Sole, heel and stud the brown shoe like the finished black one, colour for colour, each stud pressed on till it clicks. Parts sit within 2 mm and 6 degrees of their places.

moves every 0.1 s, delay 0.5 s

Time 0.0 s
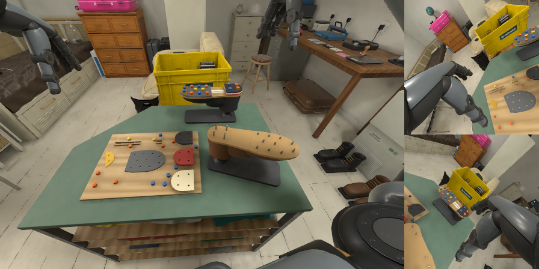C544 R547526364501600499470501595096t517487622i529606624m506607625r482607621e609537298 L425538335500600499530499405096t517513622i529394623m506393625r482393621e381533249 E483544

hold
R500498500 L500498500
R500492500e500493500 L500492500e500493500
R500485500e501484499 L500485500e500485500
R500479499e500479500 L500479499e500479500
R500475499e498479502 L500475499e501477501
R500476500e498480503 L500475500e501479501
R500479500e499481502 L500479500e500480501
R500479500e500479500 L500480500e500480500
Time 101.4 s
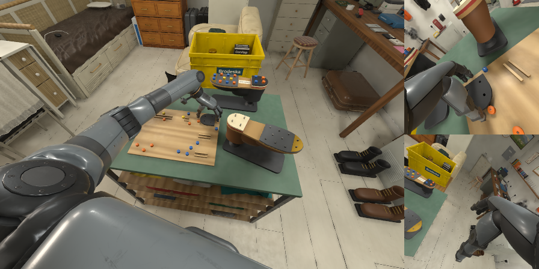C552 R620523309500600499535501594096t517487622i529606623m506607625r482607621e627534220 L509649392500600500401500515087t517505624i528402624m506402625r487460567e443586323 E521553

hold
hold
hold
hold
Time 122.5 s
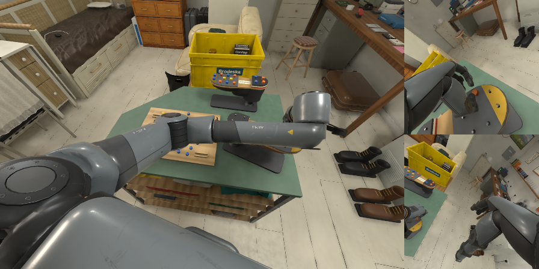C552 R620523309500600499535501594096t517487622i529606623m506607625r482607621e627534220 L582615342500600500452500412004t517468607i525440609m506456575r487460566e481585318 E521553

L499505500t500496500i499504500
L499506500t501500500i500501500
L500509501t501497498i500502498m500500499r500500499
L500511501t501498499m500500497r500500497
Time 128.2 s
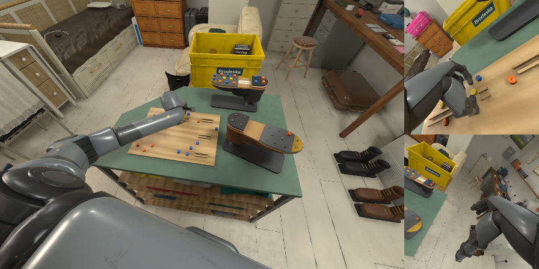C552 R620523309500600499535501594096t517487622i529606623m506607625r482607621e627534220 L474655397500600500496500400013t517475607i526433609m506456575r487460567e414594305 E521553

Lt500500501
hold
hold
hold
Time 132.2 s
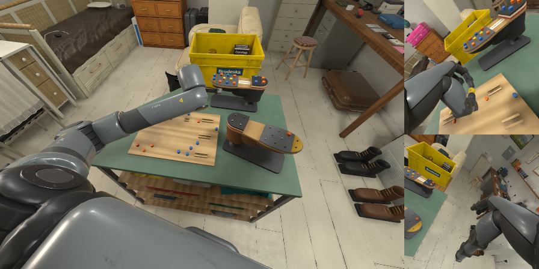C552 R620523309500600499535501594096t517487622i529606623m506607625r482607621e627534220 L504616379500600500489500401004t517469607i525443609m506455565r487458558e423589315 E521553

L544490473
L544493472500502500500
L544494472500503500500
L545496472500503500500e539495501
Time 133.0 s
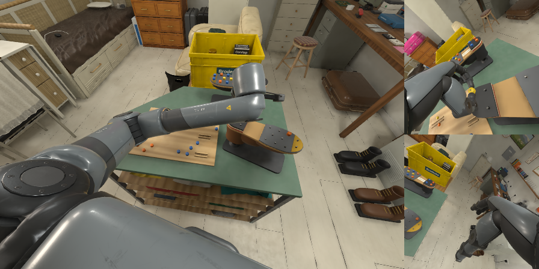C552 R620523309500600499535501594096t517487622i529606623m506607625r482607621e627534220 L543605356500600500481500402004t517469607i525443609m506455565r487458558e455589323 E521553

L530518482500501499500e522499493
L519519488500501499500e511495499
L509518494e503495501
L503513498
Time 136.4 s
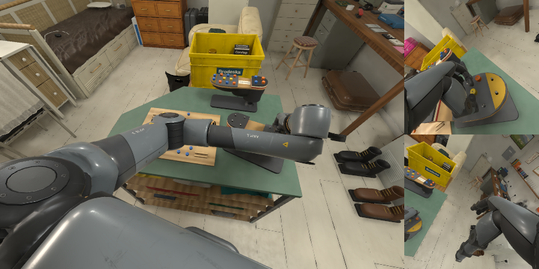C552 R620523309500600499535501594096t517487622i529606623m506607625r482607621e627534220 L574617337500600500477500403008t517471607i525437609m506457574r487460565e479586319 E521553

L500501500
L500502501i499505500
L500502501t500497500i499505500
L500502500i499505500
L500503500t500497500i499505500
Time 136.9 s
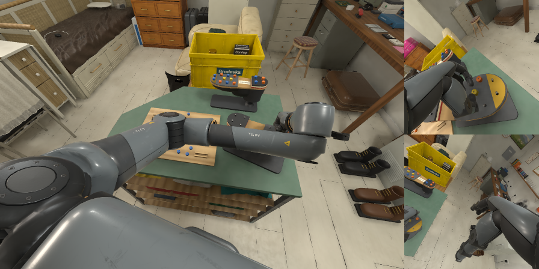C552 R620523309500600499535501594096t517487622i529606623m506607625r482607621e627534220 L574615336500600500477500403007t517470607i525438609m506457574r487460566e479586319 E521553

L500503500t500497500i499505500
L500504500t500501500i500501500
L500507500t501498499i500502498
L499509500t501497499i500502498m500500498r500499498
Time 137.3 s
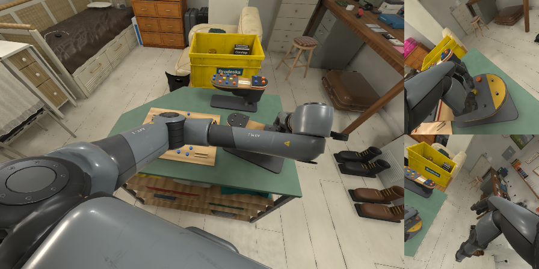C552 R620523309500600499535501594096t517487622i529606623m506607625r482607621e627534220 L574616337500600500477500403000t517466607i525445609m506457574r487460566e479586319 E521553

L499511500m500500497r500500497
L500512501
L500514502m500500497r500500497
L499516502
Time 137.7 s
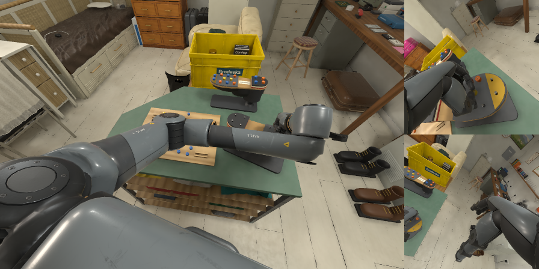C552 R620523309500600499535501594096t517487622i529606623m506607625r482607621e628534220 L575617337501600500477500403000t517465607i524448608m506457574r487460566e479586319 E521553

L498517501
L498519502t500498501i500501501m500500497r500499498
L500501502499500501500
hold
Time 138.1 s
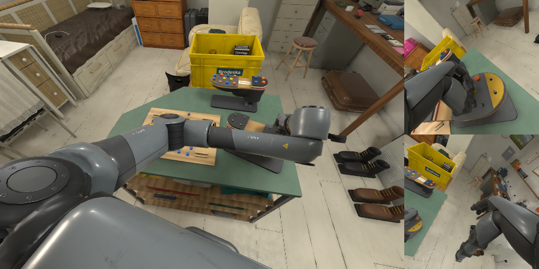C552 R620523309500600499535501594096t517487622i529606623m506607625r482607621e628534220 L575618337501600501477501403000t518462604i524451605m506456571r487460563e479587319 E521553

Lt501496500i500503499m500500497r500499498
Lt501495499i500504498r500499497
hold
Lm500499498r500499498
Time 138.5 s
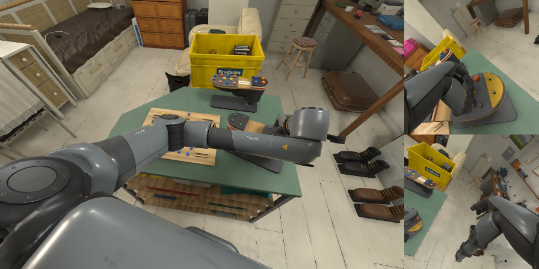C552 R620523309500600499535501594096t517487622i529606623m506607625r482607621e628534220 L575618337501600500477501403000t518462605i524451606m506456568r487459560e479587319 E521553

L497497501499500501500t501497500i500502499m500499500r500500499e499494504
L496485501t500504501i500494501m500500504r500501504e499485509
L486476502500500501500t500511503i501485502m500501509r500500506e490485513
L468475502t500513502i502483502m500500509r500502509e474494513
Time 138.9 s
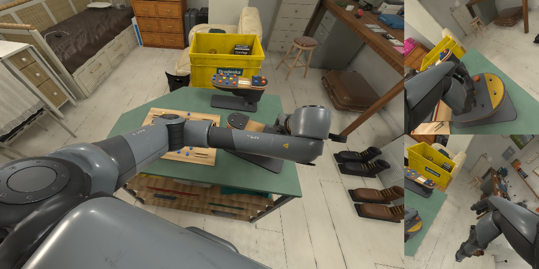C552 R620523309500600499535501594096t517487622i529606623m506607625r482607621e628534220 L575617337501600500476501403000t517461605i524451606m506456565r487458558e479587319 E521553

L451481504500501500500e457503511
L440490505500502500500e445507507
L435498505m500500501e438508502
L434503505499502501500
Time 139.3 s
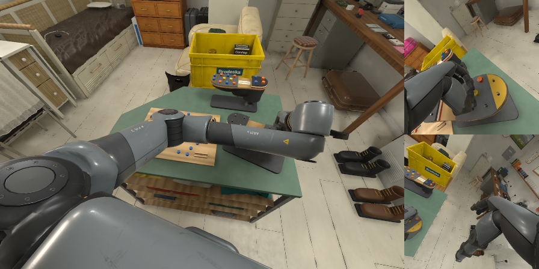C552 R620523309500600499535501594096t517487622i529606623m506607625r482607621e627534220 L572612337500600500476500403000t517465606i525445607m506456569r487458560e476583322 E521553

L435508505
L436511505500502501500
L437515505500503501500
L438518505
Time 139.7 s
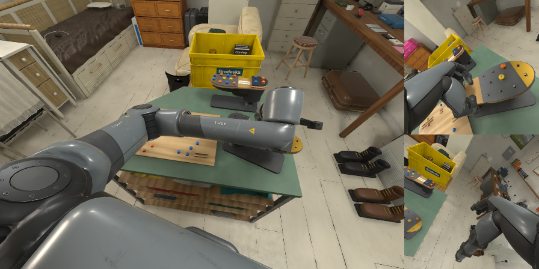C552 R620523309500600499535501594096t517487622i529606623m506607625r482607621e627534220 L544607339501600500474500403013t517474608i526433609m506456575r487460566e454585325 E521553

L439522505500502501500
L441526505500502501500
L444530505500502501500
L447536504500502501500
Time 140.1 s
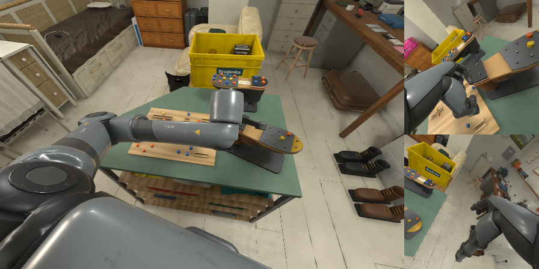C552 R620523309500600499535501594096t517487622i529606623m506607625r482607621e627534220 L519612341500600500471500404014t517475608i526433609m506456575r487460566e423586317 E521553

L453541503500502501500
L462544503
L472543503500501500500
L482539502500501500500
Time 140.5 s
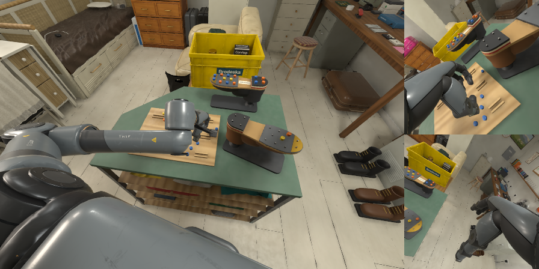C552 R620523309500600499535501594096t517487622i529606623m506607625r482607621e627534220 L493623343499600499468499405014t517475608i526433609m506456575r487460566e396576299 E521553

L490532500
L496524499
L499515500
hold
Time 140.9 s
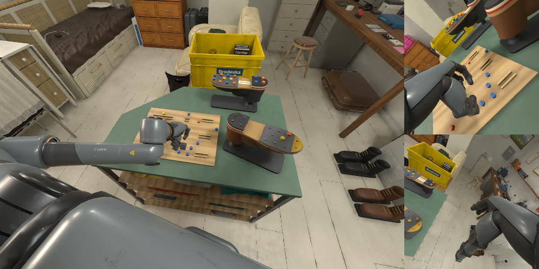C552 R620523309500600499535501594096t517487622i529606623m506607625r482607621e627534220 L476641344499600499466499406014t517475608i526433609m506456575r487460566e387569287 E521553

L500501500
hold
hold
L500501500
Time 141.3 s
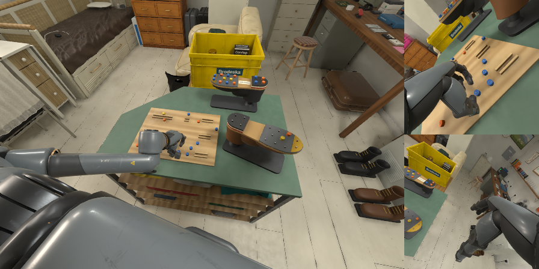C552 R620523309500600499535501594096t517487622i529606623m506607625r482607621e627534220 L473652344499600499465499406014t517475608i526433609m506456575r487460566e388575284 E521553

L501503500501500499500
L501504500
L500505499
L500505500
L500506500
L500506500
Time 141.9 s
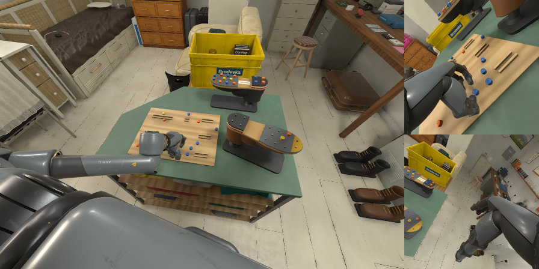C552 R620523309500600499535501594096t517487622i529606623m506607625r482607621e627534220 L473653344499600500465500406014t517475608i526433609m506456575r487460566e388576283 E521553

L500505500
L500500500
hold
hold
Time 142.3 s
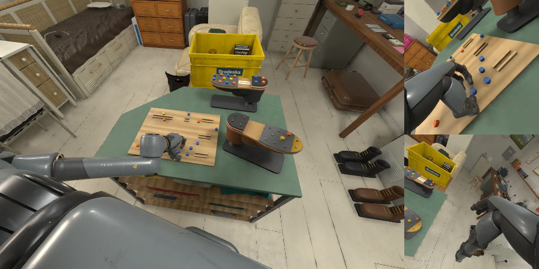C552 R620523309500600499535501594096t517487622i529606623m506607625r482607621e627534220 L473656344499600500466500406014t517475608i526433609m506456575r487460566e388578283 E521553

hold
hold
hold
Lt500499500i500501500
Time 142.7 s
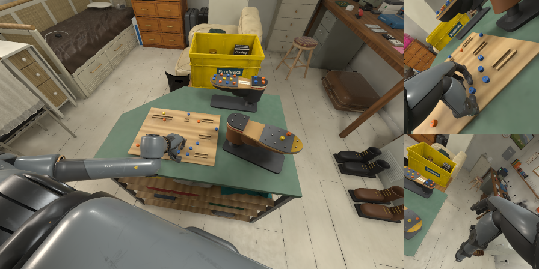C552 R620523309500600499535501594096t517487622i529606623m506607625r482607621e627534220 L474656344500600500465500406014t517475608i526433609m506456575r487460566e388578283 E521553

Lt500495500i500505500
hold
Li500505500
Li500505500
Lt500499500i500505500
L500501500t500499500i500505500
L500502500t500502500i500501500
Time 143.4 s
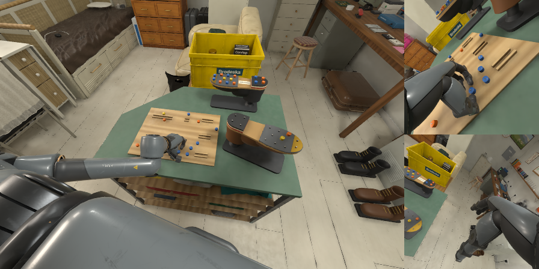C552 R620523309500600499535501594096t517487622i529606623m506607625r482607621e627534220 L474656344500600500466500406008t517471608i525436609m506456575r487460566e388578283 E521553

Lt500500499i500501499m500500499r500500499
Lt501498499i500502498m500500497r500500497
hold
Lt501496499i500503499m500500497r500500497
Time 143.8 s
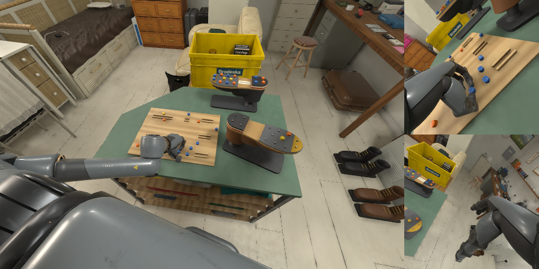C552 R620523309500600499535501594096t517487622i529606623m506607625r482607621e627534220 L474656344500600500465500406004t517470608i525442609m506456575r487460566e388579283 E521553

Lt500497500m500500497r500500497
Lm500500497r500500497
Li500503499m500500497r500500497
L500500500m500500497
L500492500
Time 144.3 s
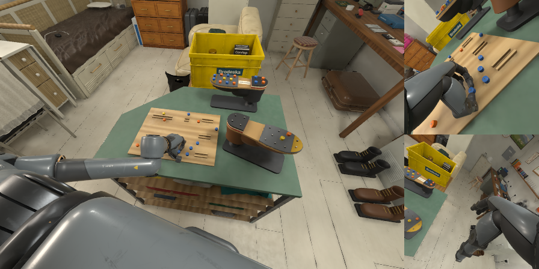C552 R620523309500600499535501594096t517487622i529606623m506607625r482607621e627534220 L474657344500600500465500406004t518469607i525442608m506456572r487460564e389579282 E521553

L500480500t501497499i500504499m500500497r500499499
L504465500500501499500
L509453500
L519447501500502500500t501496499r500499499
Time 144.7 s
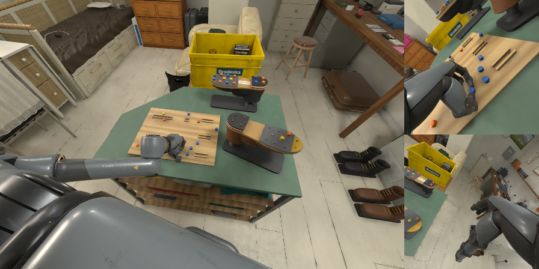C552 R620523309500600499535501594096t517487622i529606623m506607625r482607621e627534220 L474657344500600500466500406003t517469607i525442608m506456568r487460560e388579283 E521553

L529446501
L540450501500502500500e519515527
L548457501500503500500e531534533
L554465501
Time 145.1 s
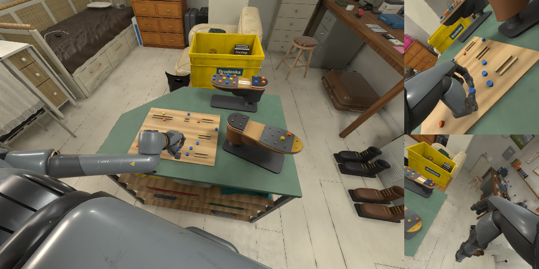C552 R620523309500600499535501594096t517487622i529606623m506607625r482607621e627534220 L475645344501600500465500406003t517469607i525443609m506456565r487459559e387570285 E521553

L558472501499502500500
L561478501499503500500
L563483501500503500500
L565487500501503500500
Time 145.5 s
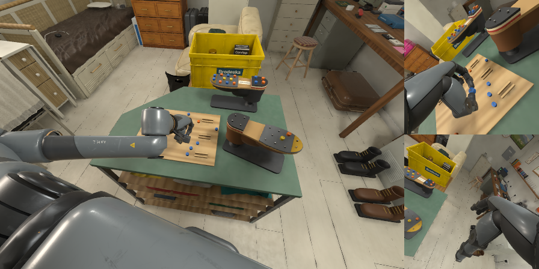C552 R620523309500600499535501594096t517487622i529606623m506607625r482607621e627534220 L489623344501600501462501408003t517469607i525443609m506456565r487458558e394575296 E521553

L564491501501503500500e563502525
L564496501500502499500e561497519
L564499501500502499500
L562503501500502499500
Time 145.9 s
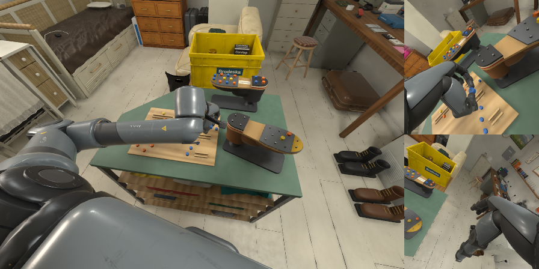C552 R620523309500600499535501594096t517487622i529606623m506607625r482607621e627534220 L515611345500600499458499409003t517469607i525443609m506456565r487458558e420585315 E521553

L558506501500502499500
L549509501
L540511502501501498500
L528512502
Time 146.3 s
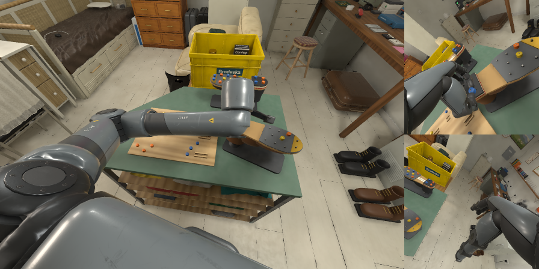C552 R620523309500600499535501594096t517487622i529606623m506607625r482607621e627534220 L544608345499600500455499411003t517469607i525443609m506456565r487458558e448585324 E521553

L516513502
L507510502500500499500
hold
hold
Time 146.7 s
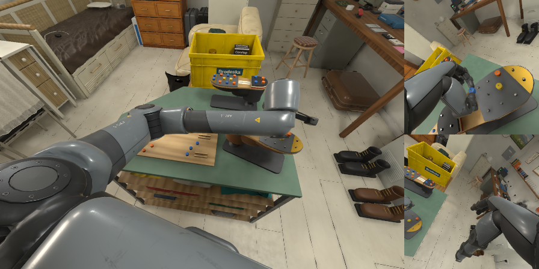C552 R620523309500600499535501594096t517487622i529606623m506607625r482607621e627534220 L567611346499600499453499412003t517469607i525443609m506456565r487458558e469583324 E521553

hold
hold
L500503501
L499506501e498499501
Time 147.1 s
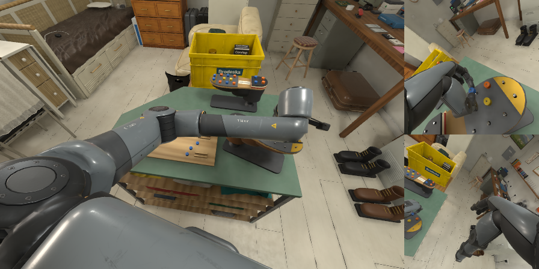C552 R620523309500600499535501594096t517487622i529606623m506607625r482607621e627534220 L575616346500600500452500412003t517469607i525443609m506456565r487458558e473584322 E521553

L499507500
L500505500
L500505500
L500504500
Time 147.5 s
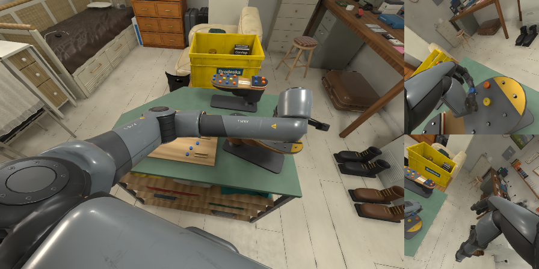C552 R620523309500600499535501594096t517487622i529606623m506607625r482607621e627534220 L574616346500600500452500412003t517469607i525443609m506456565r487458558e472584322 E521553

hold
hold
hold
Lt500498500i500502499
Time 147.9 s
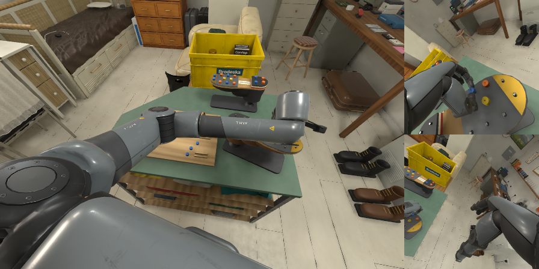C552 R620523309500600499535501594096t517487622i529606623m506607625r482607621e627534220 L574618346500600500452500412003t517469607i525443609m506456565r487458558e472584322 E521553

Lt500499500i500501500
Lt500501500i500499500
Lt500502500i500498500
Lt500502500i500497500
Lt500503500i500497500
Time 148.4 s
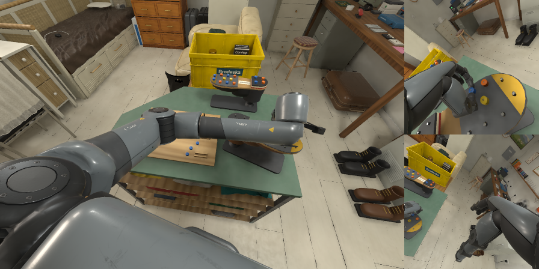C552 R620523309500600499535501594096t517487622i529606623m506607625r482607621e627534220 L574619346500600500452500412003t517469607i525443609m506456565r487458558e472585322 E521553

hold
Lt501500500i500497500m500500504r500501503
L500498500t500498500m500500506r500501505
L500494500t500498500m500501507r500501506
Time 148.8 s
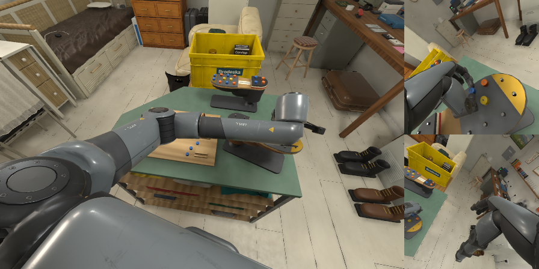C552 R620523309500600499535501594096t517487622i529606623m506607625r482607621e627534220 L574619346500600500452500412006t517471608i525441609m506456565r487458558e472585322 E521553

L500491499m500500506r500501505
L500491498
L500493498r500500502
Lm500500501
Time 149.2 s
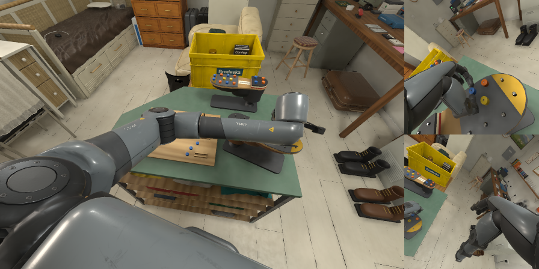C552 R620523309500600499535501594096t517487622i529606623m506607625r482607621e627534220 L574619346500600500452500412009t517473608i525438609m506456567r487459560e472584322 E521553

Lr500500501
hold
hold
Lt500495500i499505500
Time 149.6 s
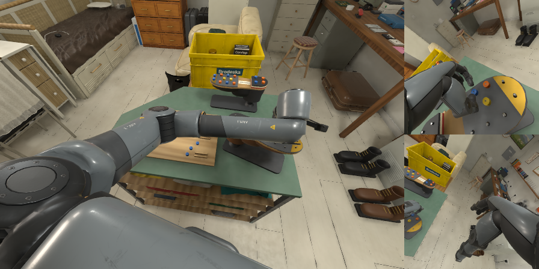C552 R620523309500600499535501594096t517487622i529606623m506607625r482607621e627534220 L574616346500600500452500412008t517471608i525437609m506456574r487460565e472583323 E521553

L500501499
L500502499i499505500
L500503500t500497500i499506500
L500503500i499506500
L500502500t500497500i499506500
L500503500t500496500
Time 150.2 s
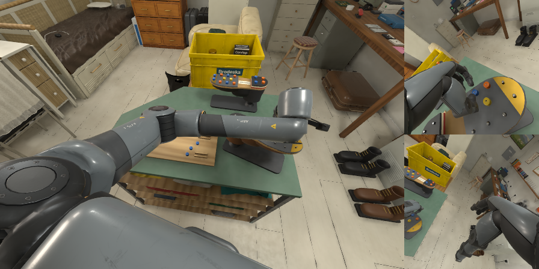C552 R620523309500600499535501594096t517487622i529606623m506607625r482607621e627534220 L574615346500600500452500412005t517469608i525439609m506456575r487460567e472584323 E521553

L500505500t501500499i500501499
L500507500t501497498i500503497m500500499r500500499
L500509500m500500497r500500497
L500511500
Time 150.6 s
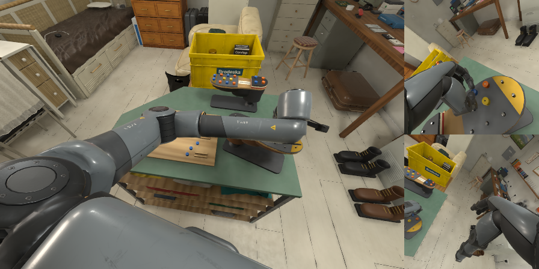C552 R620523309500600499535501594096t517487622i529606623m506607625r482607621e627534220 L575617346500600500452500412000t517465608i525446609m506456575r487460567e472584322 E521553

L500512501t501498500m500500497r500500497
L500513502i500500501m500500497
L500515502
L500517502r500499498
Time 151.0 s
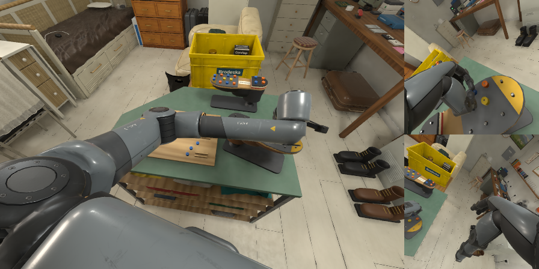C552 R620523309500600499535501594096t517487622i529606623m506607625r482607621e628534220 L575617346500600500452500412000t517464606i524450607m506456574r487460566e472585323 E521553

L500520502
L501502502499500501500
hold
hold
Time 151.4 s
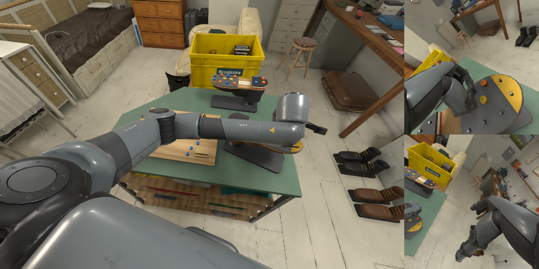C552 R620523309500600499535501594096t517487622i529606623m506607625r482607621e628534220 L575618346501600501452501412000t517464605i524451606m506456570r487460563e473585323 E521553

Lt501498500i500501500m500500499
Lt501497500m500500498r500500499
Lt501497500i500503499
L499501501
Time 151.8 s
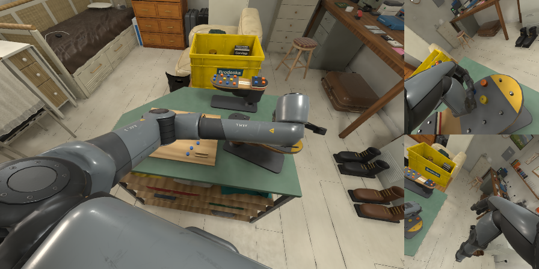C552 R620523309500600499535501594096t517487622i529606623m506607625r482607621e628534220 L575618346501600500452501412000t517463606i524451607m506456569r487459561e472585322 E521553

L498491500500500501500t500501501i500497501m500500501r500500501
L496480502500499501500t500508502i501488502m500500505r500501504
L485470507500494500500t500512502i502483502m500500506r500500506
L471468512500489500500i502486501m500500506r500501505
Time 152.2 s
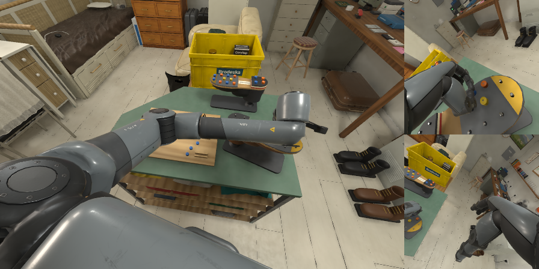C552 R620523309500600499535501594096t517487622i529606623m506607625r482607621e628534220 L575618346501600500452501412000t517463605i524451607m506456568r487459561e472585322 E521553

L458478518499484500500e477496507
L448490524499480501500
L444499526500477501500i500499500
L443505526500476501500
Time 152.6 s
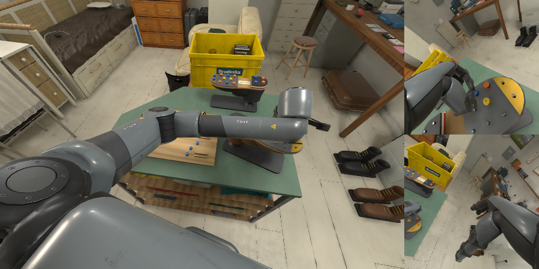C552 R620523309500600499535501594096t517487622i529606623m506607625r482607621e627534220 L573612346500600500454500411000t518466607i525444608m506457570r487459563e471583323 E521553

L444510525500475501500
L444513525500473501500e472508496
L444515525500472501500e474507495
L445517525500472500500e476508493
